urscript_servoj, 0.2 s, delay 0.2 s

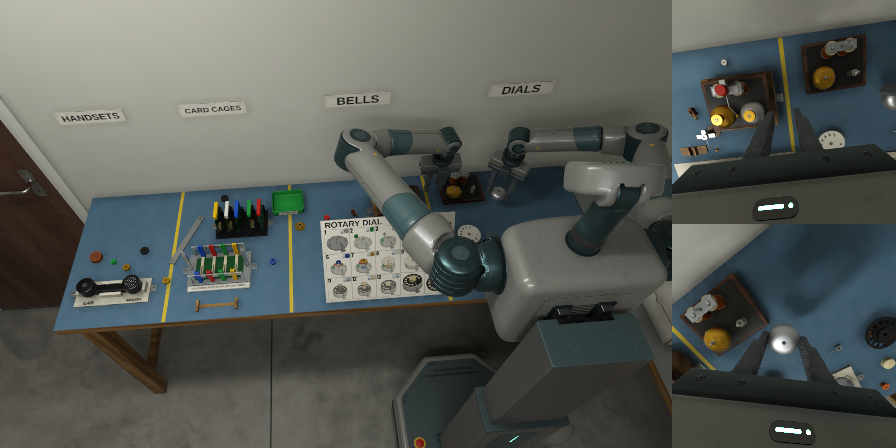R joints 82 27 -104 94 -99 73 -71, 611 -123 92, -1 0 -100, -65 -76 1, 57. L joints 90 30 -109 103 -102 70 -102, 613 127 147, 12 0 -99, 2 -100 0, 36. Torso joints 908. Base. Camera -422 523 1421, 58 -3 -81, -7 -100 -2
servoj([1.4278, 0.4771, -1.8196, 1.6347, -1.7229, 1.2703, -1.2410]) # right
rq_move(142) # right
servoj([1.5743, 0.5208, -1.9005, 1.8044, -1.7777, 1.2176, -1.7867]) # left
rq_move(184) # left
set_torso([0.908])
set_base([0.000, 0.000, 0.0000])

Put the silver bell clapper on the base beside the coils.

servoj([1.4263, 0.2797, -1.7783, 1.3286, -1.6534, 1.2976, -1.3620]) # right
rq_move(162) # right
servoj([1.6047, 0.7873, -1.9555, 1.9724, -1.8108, 1.1934, -1.8869]) # left
set_torso([0.907])
set_base([0.000, 0.000, -0.0003])
